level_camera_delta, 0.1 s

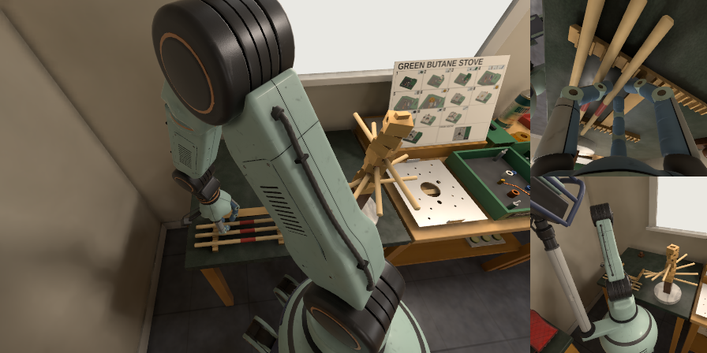R -122 652 343, 17 99 2, -10 0 99, 20, tips 0 -18 146, 15 9 146, -15 9 146. Base. Head -52 51. Camera 682, 0 78 63, 100 0 0

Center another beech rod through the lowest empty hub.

R500503501500500500490t500505498i493496497m507496497
